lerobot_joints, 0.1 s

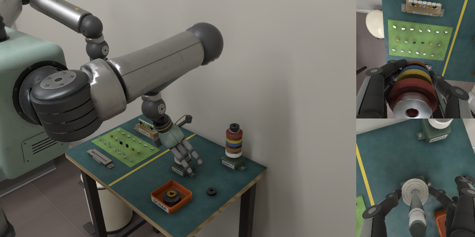R joints 99 10 -127 106 -63 -21 -70, 515 -93 818, 35 -14 -92, -27 -96 5, 53, tips 0 -37 147, 23 84 142, 0 34 149, -23 84 142. L joints 119 41 -126 124 -65 9 -101, 435 208 939, -1 0 -100, 0 -100 0, 51, tips 0 33 145, 23 -26 146, 0 -36 147, -23 -27 146. Torso joints 731. Base. Camera -189 -775 1530, 62 61 -50, 68 -73 -5
{"right_j1.pos": 98.8, "right_j2.pos": 10.0, "right_j3.pos": -127.5, "right_j4.pos": 106.5, "right_j5.pos": -63.3, "right_j6.pos": -21.4, "right_j7.pos": -69.7, "right_grip.pos": 42, "right_thumb_x.pos": 0.0, "right_thumb_y.pos": -37.3, "right_thumb_z.pos": 146.6, "right_index_x.pos": 23.0, "right_index_y.pos": 83.7, "right_index_z.pos": 142.2, "right_middle_x.pos": 0.0, "right_middle_y.pos": 33.5, "right_middle_z.pos": 148.7, "right_ring_x.pos": -23.0, "right_ring_y.pos": 83.8, "right_ring_z.pos": 142.1, "left_j1.pos": 118.5, "left_j2.pos": 40.8, "left_j3.pos": -125.9, "left_j4.pos": 124.4, "left_j5.pos": -65.1, "left_j6.pos": 8.9, "left_j7.pos": -101.4, "left_grip.pos": 41, "left_thumb_x.pos": 0.0, "left_thumb_y.pos": 32.9, "left_thumb_z.pos": 144.6, "left_index_x.pos": 23.0, "left_index_y.pos": -25.7, "left_index_z.pos": 146.1, "left_middle_x.pos": 0.0, "left_middle_y.pos": -35.9, "left_middle_z.pos": 146.6, "left_ring_x.pos": -23.0, "left_ring_y.pos": -26.8, "left_ring_z.pos": 146.1, "t1.pos": 731.3, "forward.pos": 0.0, "left.pos": 0.0, "turn_left.pos": 0.0}

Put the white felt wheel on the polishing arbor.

{"right_j1.pos": 98.7, "right_j2.pos": 10.0, "right_j3.pos": -127.6, "right_j4.pos": 106.3, "right_j5.pos": -63.2, "right_j6.pos": -21.4, "right_j7.pos": -69.9, "right_grip.pos": 98, "right_thumb_x.pos": 0.0, "right_thumb_y.pos": -75.1, "right_thumb_z.pos": 145.2, "right_index_x.pos": 23.0, "right_index_y.pos": 98.6, "right_index_z.pos": 133.1, "right_middle_x.pos": 0.0, "right_middle_y.pos": 71.8, "right_middle_z.pos": 147.2, "right_ring_x.pos": -23.0, "right_ring_y.pos": 99.0, "right_ring_z.pos": 131.9, "left_j1.pos": 118.6, "left_j2.pos": 40.7, "left_j3.pos": -125.9, "left_j4.pos": 124.4, "left_j5.pos": -65.1, "left_j6.pos": 9.1, "left_j7.pos": -101.4, "left_grip.pos": 29, "left_thumb_x.pos": 0.0, "left_thumb_y.pos": 3.4, "left_thumb_z.pos": 135.1, "left_index_x.pos": 23.0, "left_index_y.pos": -12.6, "left_index_z.pos": 142.0, "left_middle_x.pos": 0.0, "left_middle_y.pos": -15.1, "left_middle_z.pos": 142.4, "left_ring_x.pos": -23.0, "left_ring_y.pos": -12.3, "left_ring_z.pos": 142.1, "t1.pos": 731.1, "forward.pos": -0.1, "left.pos": 0.0, "turn_left.pos": 0.0}
